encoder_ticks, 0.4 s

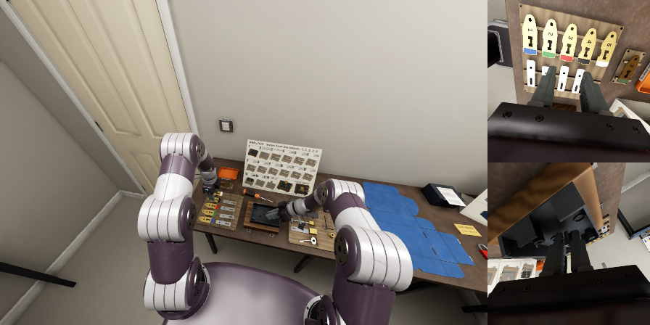R joints -1 40 53 67 71 49 -131, 442 -25 969, -2 71 -70, -93 25 27, 12. L joints 13 33 26 91 0 30 -102, 459 277 1031, 0 0 -100, 100 2 0, 38. Torso joints 866. Base. Camera 23 18 1745, 69 15 -70, 22 -98 0
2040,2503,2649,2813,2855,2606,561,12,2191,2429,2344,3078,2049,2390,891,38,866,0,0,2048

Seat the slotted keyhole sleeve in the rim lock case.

2041,2488,2698,2763,2843,2611,326,0,2191,2429,2344,3078,2049,2390,891,38,866,0,0,2048
